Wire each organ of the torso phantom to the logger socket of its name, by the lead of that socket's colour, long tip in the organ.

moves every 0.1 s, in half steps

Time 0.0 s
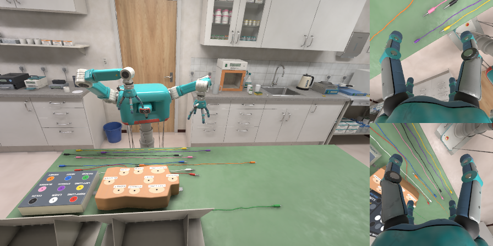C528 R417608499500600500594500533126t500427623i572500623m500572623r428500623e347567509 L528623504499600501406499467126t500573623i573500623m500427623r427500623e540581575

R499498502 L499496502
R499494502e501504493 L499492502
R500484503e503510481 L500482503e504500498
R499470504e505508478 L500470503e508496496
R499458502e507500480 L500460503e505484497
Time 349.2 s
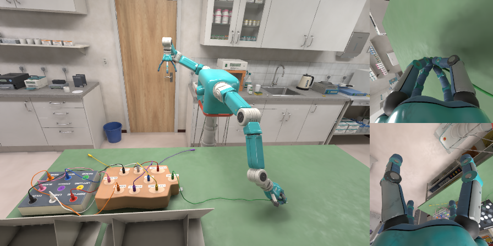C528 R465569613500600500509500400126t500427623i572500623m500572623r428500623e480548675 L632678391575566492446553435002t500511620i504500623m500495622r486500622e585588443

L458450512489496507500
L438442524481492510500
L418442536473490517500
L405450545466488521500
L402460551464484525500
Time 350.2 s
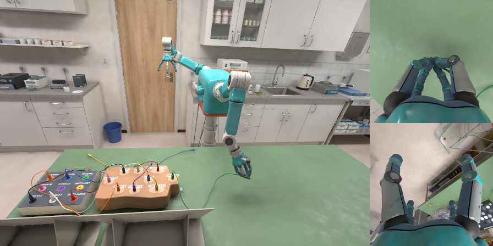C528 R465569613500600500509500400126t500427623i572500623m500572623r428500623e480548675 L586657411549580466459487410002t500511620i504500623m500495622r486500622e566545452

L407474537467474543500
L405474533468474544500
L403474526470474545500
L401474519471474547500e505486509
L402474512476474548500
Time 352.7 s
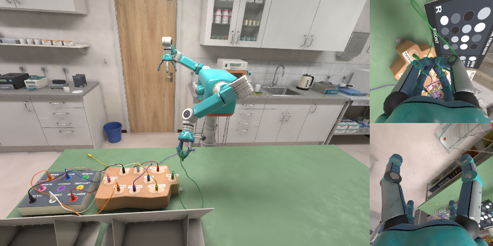C528 R465568613500600500509500400126t500427623i572500623m500572623r428500623e480547675 L504637416488575435558452434002t500511620i504500623m500495622r486500622e569553447

R503458500e501460498 L500458500e500464500
R503452500e501458498 L502452501e502458501
R503454500e501460498 L503452500e502458501
R502462501e499464502 L500460500e501464498
R502478501e497476503 L502478501e499480494
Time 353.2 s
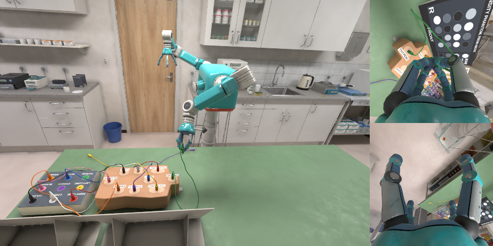C528 R465556613500600500509500400126t500427623i572500623m500572623r428500623e481536675 L504625416488575435558452434002t500511620i504500623m500495622r486500622e570542447

hold
hold
R500496500
hold
R503496500
hold
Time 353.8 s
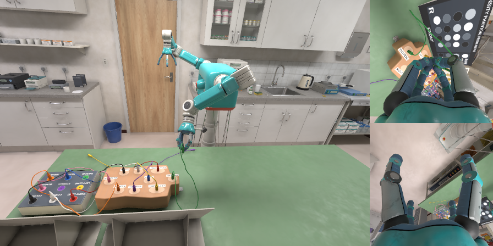C528 R465556613500600500509500400126t500427623i572500623m500572623r428500623e480535675 L504625416488575435558452434002t500511620i504500623m500495622r486500622e570541447

hold
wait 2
B502500500
B509500500
B518500500
B527500499
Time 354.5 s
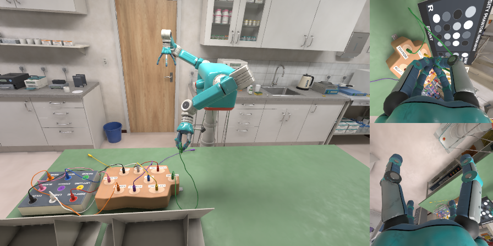C528 R462556613500600500509500400126t500427623i572500623m500572623r428500623e476535674 L501625416488575435558453434002t500511620i504500623m500495622r486500622e565541447

B535500499
B543500499
B550500499
B556500498
B562500498
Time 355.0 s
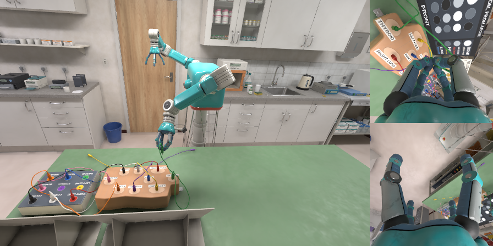C528 R437556611500600500509500400126t500427623i572500623m500572623r428500623e452535672 L476625414488575435558452434002t500511620i504500623m500495622r486500622e541541444

B566500497
B568499497
B569499497
B568499500
B567499501
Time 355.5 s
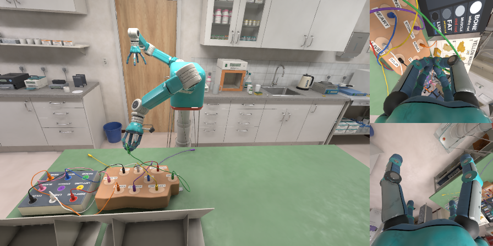C528 R399556609500600500508500400126t500427623i572500623m500572623r428500623e416535670 L437625411487575436557452433002t500511620i504500623m500495622r486500622e502541441

B565499501
B561499502
B556500502
L506496499 B550500502
B543500502
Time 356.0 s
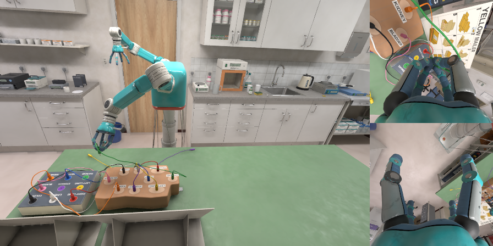C528 R369556606500600500508500400126t500427623i572500623m500572623r428500623e384535667 L407625409487575436557452433002t500511620i504500623m500495622r486500622e470541438

B534500501
B526500501
B517500501
B508500501
hold
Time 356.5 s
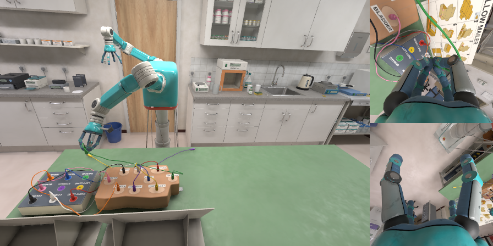C528 R355556605501600500508500400126t500427623i572500623m500572623r428500623e372535666 L392625407487575436557452433002t500511620i504500623m500495622r486500622e458541438

hold
hold
hold
hold
hold
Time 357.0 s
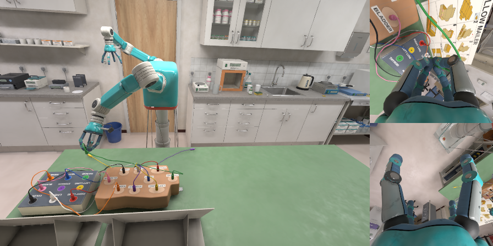C528 R355556605500600500508500400126t500427623i572500623m500572623r428500623e371535666 L392625407487575436557452433002t500511620i504500623m500495622r486500622e458541438

hold
hold
hold
hold
hold
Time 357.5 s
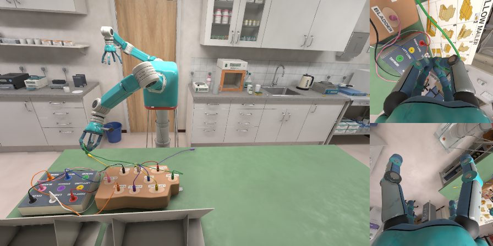C528 R355556605500600500508500400126t500427623i572500623m500572623r428500623e371535666 L393625407487575436557452433002t500511620i504500623m500495622r486500622e458541438

hold
hold
hold
hold
L488504508
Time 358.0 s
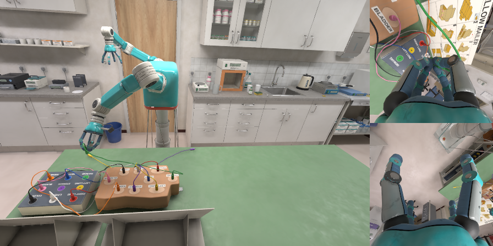C528 R355556605500600500508500400126t500427623i572500623m500572623r428500623e371535666 L393625407487575436557452433002t500511620i504500623m500495622r486500622e458541438

L472512518
L452526530
L435542537
L438570537499498502500
L449594530
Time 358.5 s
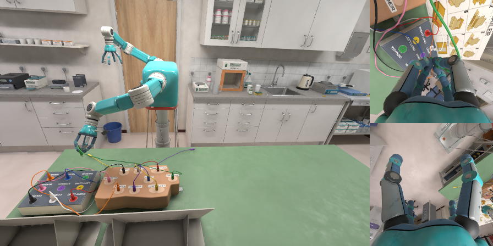C528 R355556605500600500508500400126t500427623i572500623m500572623r428500623e372535666 L379636415488575436557452433002t500511620i504500623m500495622r486500622e451568432

L472608518e464604509
L492608506e477576512
L500592500t500477483i464500462m500534465r536500470e487562513
L503570500502500501500t500478484i465500463m500534466r535500471
L503546500t500480486i467500468m500531471r532500475
